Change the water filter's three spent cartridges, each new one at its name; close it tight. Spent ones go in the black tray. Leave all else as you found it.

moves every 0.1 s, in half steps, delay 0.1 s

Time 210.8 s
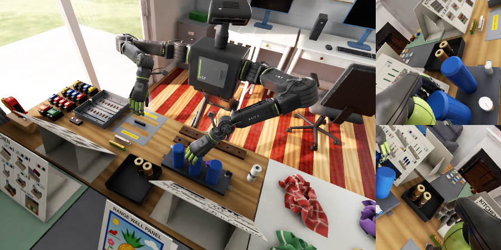C546 R454655425500600500479500402052t515513624i521580626m504581625r488581622l472583609e418614514 L519683376501600500596499528054t516487624i522419625m504418626r487425622l473423609e608596388

L504496499499550502500
L504496499499552502500
L504494499502554501500
L504494499502556501500
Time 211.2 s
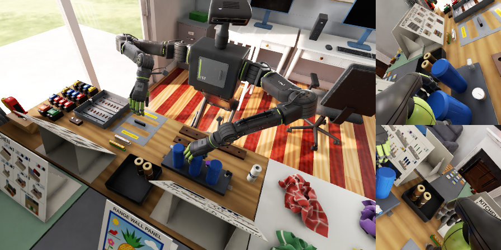C546 R455655425500600500479500402052t515513624i521580626m504581625r488581622l472583609e418614514 L519683376500600500600500491054t516487624i522419625m504418626r487425622l473423609e613607386

L504496499499572502500
L505496497499590502500t498492499i499506500
L505496497500602500500e419534487
L505496497500612500500
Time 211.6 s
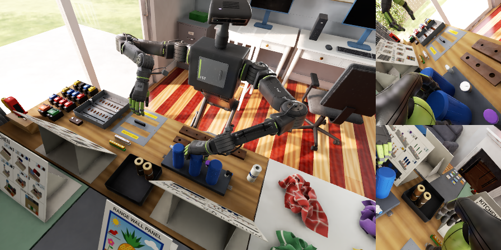C546 R455655425499600500479500402052t515513624i521580626m504581625r488581622l472583609e418614514 L520683375500600500578500437054t516486624i521418625m504417626r487425622l473423609e608619384

L502496499500616500500e383514498
L502496499500618500500i500507500
L502496499498618499500t499492500e380500516
L502496499499618498500
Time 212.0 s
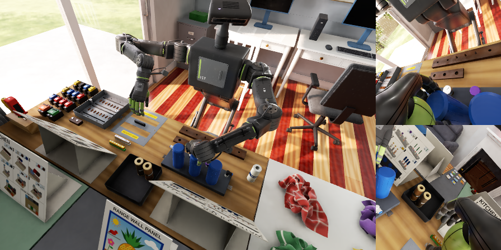C546 R455655425500600500479500402052t515513624i521580626m504581625r488581622l472583609e418614514 L520683375498600500501500400054t515487624i521419626m504418626r487425622l473423609e585623383

L502494501499588498500t499491499
L502496501499540498500
hold
hold
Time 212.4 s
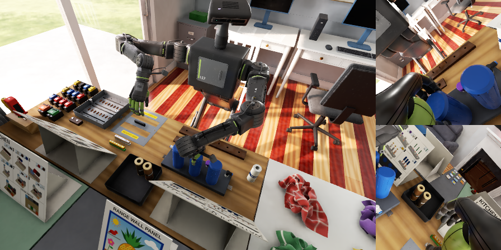C546 R454655425500600500479500402052t515513624i521580626m504581625r488581622l472583609e418614514 L519683375499600500452500412054t515487624i522419626m504418626r487425622l473423609e570622386

Lt499492499i499505499
L501494502501498498500t500496500i500502500m500502500
L503494503501496498500t501500500i500499500m500499500
L504494501500496500500t500502500i500497500m500497500r500497500l500497500
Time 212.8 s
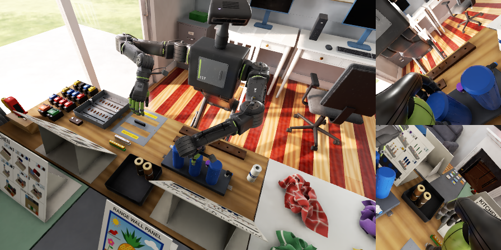C546 R454655425500600500479500402052t515513624i521580626m504581625r488581622l472583609e418614514 L519683375501600500453501412055t515488624i521419626m504418626r487425622l473423609e569622387

L504494501498488501500t500504500i500495500m500495500r500495500l500495500
L503498503498448499500t500506500i500494500m500494500r500487500l500487500e534498488
L503500503500406500500i500496500m500497500
R504498499 L504498501499386502500t500502500e601500479
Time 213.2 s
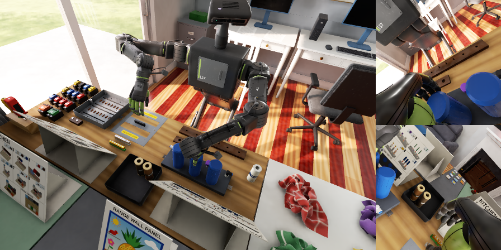C546 R454655425500600500479500402052t515513624i521580626m504581625r488581622l472583609e418614514 L519682375501600499479499402065t515493624i522413626m504412626r487416622l472413610e573622385

L506498502501382502500
Re501500498 L503498503501382502500e616490493
L501500504502382501500
L501496504499392502500e591476507
